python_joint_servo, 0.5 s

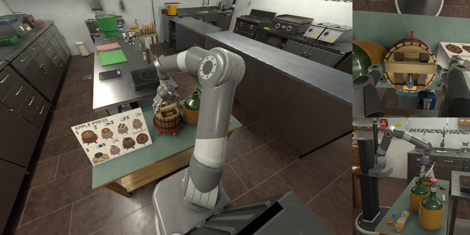R joints 42 32 45 93 -48 87 -106, 581 -86 263, -14 0 -99, 2 100 0, 123, tips 0 -75 176, 30 105 172, 0 72 179, -30 95 176. Torso joints 687. Base. Camera 11 123 834, 59 -29 -75, -43 -90 0
arm.servo_j([0.731, 0.553, 0.789, 1.623, -0.840, 1.519, -1.842])
arm.gripper.move(0.123)
arm.move_thumb(0.000, -0.075, 0.176)
arm.move_index(0.030, 0.105, 0.172)
arm.move_middle(0.000, 0.072, 0.179)
arm.move_ring(-0.030, 0.095, 0.176)
torso.move(0.687)
base.move(0.000, 0.000, 0.000)

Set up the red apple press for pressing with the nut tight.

arm.servo_j([0.726, 0.567, 0.783, 1.641, -0.838, 1.483, -1.816])
arm.gripper.move(0.108)
arm.move_thumb(0.000, -0.045, 0.177)
arm.move_index(0.030, 0.108, 0.170)
arm.move_middle(0.000, 0.027, 0.177)
arm.move_ring(-0.030, 0.096, 0.176)
base.move(0.000, 0.000, -0.001)
